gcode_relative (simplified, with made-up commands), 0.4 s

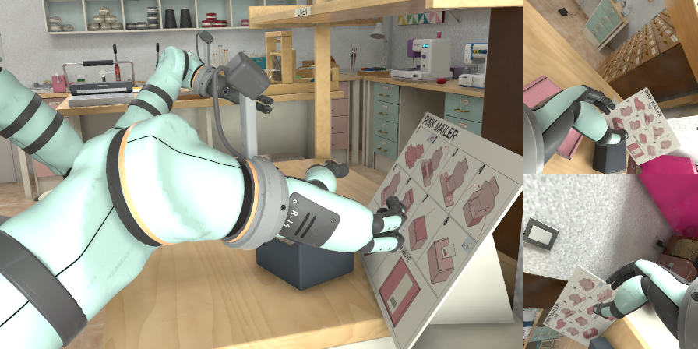R 531 -254 1014, 64 77 -1, 64 -54 -55, 39, tips 13 14 105, 17 66 105, 3 65 105. L 572 306 1036, 30 -95 -7, -78 -29 55, 40, tips 13 -13 104, 18 -66 105, 3 -66 105. Base. Camera 348 -640 1142, 22 94 -26, 97 -24 -3

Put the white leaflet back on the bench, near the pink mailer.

T1 G91 G1 X-0.3 Y0.0 Z0.1 A0.0 B0.0 C0.0 S39.4
T2 G91 G1 X-0.3 Y0.0 Z0.1 A0.0 B0.0 C0.0 S40.6
M100 (base) 8.2 -51.0 0.4
